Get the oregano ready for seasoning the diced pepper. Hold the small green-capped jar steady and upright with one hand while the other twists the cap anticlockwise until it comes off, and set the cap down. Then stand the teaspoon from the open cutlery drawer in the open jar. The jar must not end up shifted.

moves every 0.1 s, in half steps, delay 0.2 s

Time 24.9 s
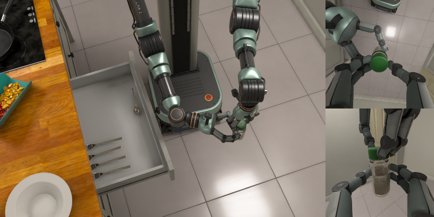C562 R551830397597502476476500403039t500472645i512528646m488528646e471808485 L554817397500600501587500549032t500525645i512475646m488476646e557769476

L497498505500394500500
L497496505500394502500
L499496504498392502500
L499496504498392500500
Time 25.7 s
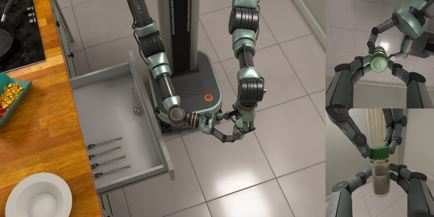C562 R551830397597502476476501403039t500472645i512528646m488528646e471808485 L553817397500600500454500589032t500525645i512475646m488476646e557770476

L498496502500390500500
L498496502500394500500
L498496502498392500500
L501496504498394500500
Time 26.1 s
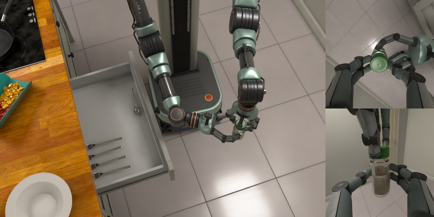C562 R551830397597502476476501403039t500472645i512529647m488528646e471808485 L553817397500600501406500533032t500525645i512475646m488476646e557768476

L501496504500392500500
L500496502500394502500
L500496502498404502500
L501496504498418500500
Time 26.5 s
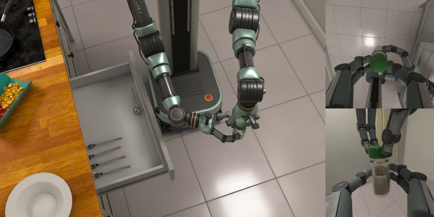C562 R551830397597502476476501403039t500472645i512528647m488528646e471808485 L553817397500600500409501459032t500525645i512475646m488476646e557768476

L501496504500438500500
L499494504500454500500
L501492504500472500500
L499492506500484500500
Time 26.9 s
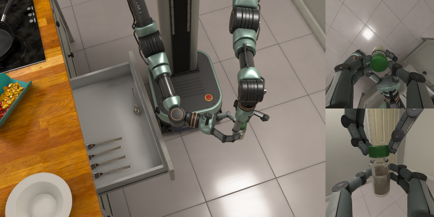C562 R552830397597502476476501403039t500472645i512528646m488528646e471808485 L553816397500600500448500415032t500525645i512475646m488476646e557768476

hold
L499496504500498500500
hold
hold
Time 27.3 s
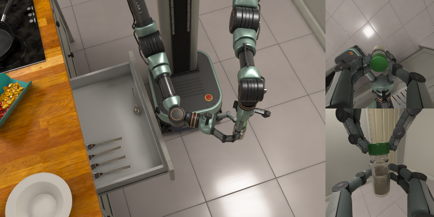C562 R552830397597502476476501403039t500472645i512528646m488528646e471808485 L553815397500600500461500408032t500525645i512475646m488476646e557768476

L501490504
L501480504
L501472504
R498496502 L499470504
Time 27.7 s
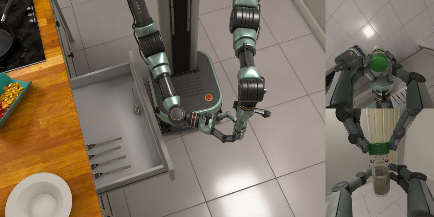C562 R552830397597502476476501403039t500472645i512528646m488528646e471808485 L553815397500600500461500408032t500525645i512475646m488476646e557767476

R485494495500504498500 L499472506
R464490487500512498500 L499474506
R437490481500520500500 L499482504
R417486475500528500500
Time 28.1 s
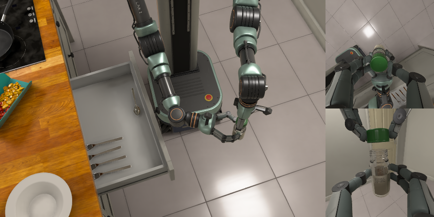C562 R551830397597502475475501403039t500472645i512528646m488528646e470808485 L553809397500600500461500408032t500525645i512475646m488476646e557765475

R400488475500532498500 L495496505501502506500t500477492i500520493
R394492476500534498500 L489496506501504512500
R391496481500536498500 L483498508498504521500
R388496484498538500500 L477500509498504529500
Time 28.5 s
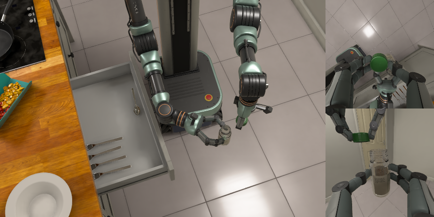C562 R534828391591501458458501409039t500472645i512528646m488528646e462814492 L552807397499600501460500408032t500525645i512475646m488476646e557764475

R391496487498538500500 L473500510499506533500
R389496489500538500500 L472500510499508535500
R390498493500538498500 L470500511500508537500
R389500498500538498500 L470500513500508539500
